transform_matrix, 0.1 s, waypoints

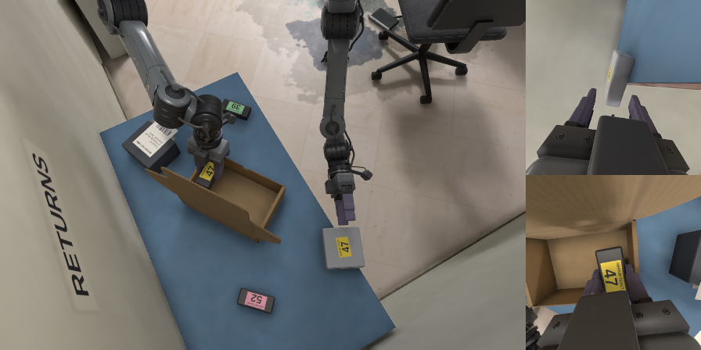R 460 98 114, 29 0 -96, -1 -100 -1, 43. L 415 491 22, 89 45 -6, -3 -8 -100, 60. Camera 726 384 988, -33 -16 -93, -39 92 -2
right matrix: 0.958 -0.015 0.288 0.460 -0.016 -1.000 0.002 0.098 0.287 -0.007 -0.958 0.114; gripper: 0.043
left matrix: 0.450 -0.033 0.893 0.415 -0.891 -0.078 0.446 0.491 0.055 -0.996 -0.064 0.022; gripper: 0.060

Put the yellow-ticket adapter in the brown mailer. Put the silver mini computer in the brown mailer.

right matrix: 0.961 -0.058 0.272 0.469 -0.057 -0.998 -0.013 0.102 0.272 -0.003 -0.962 0.113; gripper: 0.033
left matrix: 0.445 -0.007 0.896 0.413 -0.896 -0.012 0.445 0.493 0.008 -1.000 -0.012 0.017
